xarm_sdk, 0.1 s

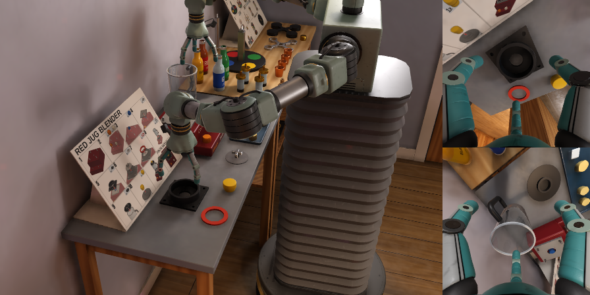R 605 -258 230, 0 0 -100, -42 91 0, 138, tips 0 -77 147, 67 39 147, -67 39 147. L 486 346 109, 0 0 -100, -10 -100 0, 122, tips 0 69 147, 60 -35 147, -60 -34 147. Base. Camera 57 1598 1084, 20 -81 -56, -97 -23 0
right.set_servo_cartesian([604.8, -257.9, 230.2, 179.9, -0.1, -155.0])
right.set_gripper_position(824)
right.move_thumb(0.0, -76.8, 146.7)
right.move_index(66.6, 38.6, 146.7)
right.move_middle(-66.5, 38.6, 146.7)
left.set_servo_cartesian([485.8, 346.2, 109.1, 179.9, 0.0, -5.7])
left.set_gripper_position(728)
left.move_thumb(0.0, 68.8, 146.8)
left.move_index(59.5, -34.5, 146.8)
left.move_middle(-59.7, -34.4, 146.7)
base.move(0.0, 0.0, 0.0)

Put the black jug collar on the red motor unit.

right.set_servo_cartesian([604.9, -258.2, 230.0, 179.9, -0.1, -155.0])
right.set_gripper_position(826)
right.move_thumb(0.0, -76.7, 146.8)
right.move_index(66.8, 38.8, 146.5)
right.move_middle(-66.8, 38.8, 146.6)
left.set_servo_cartesian([485.1, 347.5, 91.5, 180.0, -0.2, -5.7])
left.set_gripper_position(730)
left.move_thumb(0.0, 69.0, 146.7)
left.move_index(59.5, -34.8, 146.5)
left.move_middle(-60.0, -34.4, 146.4)
base.move(0.1, 0.0, 0.0)
